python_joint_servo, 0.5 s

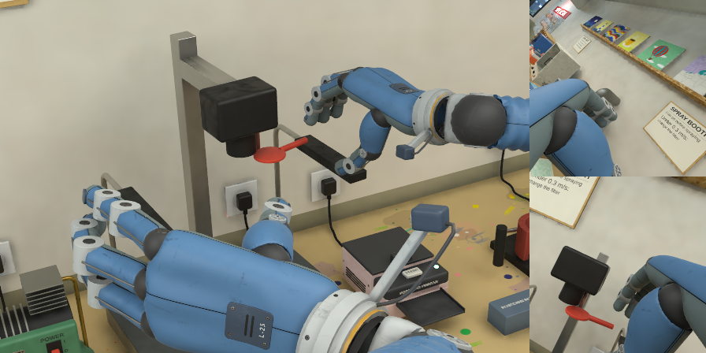R joints 129 101 59 127 -160 -62 78, 634 -696 1395, 60 -25 -76, 61 -48 64, 80, tips 26 22 198, 37 127 200, 7 128 200, -22 129 194. L joints 142 28 60 141 21 77 22, 585 -44 1616, 57 -81 -11, -81 -55 -18, 154, tips 26 17 196, 37 -167 199, 7 -168 200, -22 -169 194. Torso joints 497. Camera 243 594 2029, 33 -82 -46, -93 -35 -4
right.servo_j([2.255, 1.767, 1.037, 2.218, -2.793, -1.082, 1.361])
right.gripper.move(0.080)
right.move_thumb(0.026, 0.022, 0.198)
right.move_index(0.037, 0.127, 0.200)
right.move_middle(0.007, 0.128, 0.200)
right.move_ring(-0.022, 0.129, 0.194)
left.servo_j([2.477, 0.487, 1.047, 2.467, 0.362, 1.341, 0.384])
left.gripper.move(0.154)
left.move_thumb(0.026, 0.017, 0.196)
left.move_index(0.037, -0.167, 0.199)
left.move_middle(0.007, -0.168, 0.200)
left.move_ring(-0.022, -0.169, 0.194)
torso.move(0.497)

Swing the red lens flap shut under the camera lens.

right.servo_j([2.275, 1.648, 0.949, 2.152, -2.773, -1.214, 1.798])
right.move_thumb(0.027, 0.022, 0.198)
right.move_index(0.037, 0.128, 0.200)
left.servo_j([2.476, 0.487, 1.046, 2.467, 0.361, 1.340, 0.384])
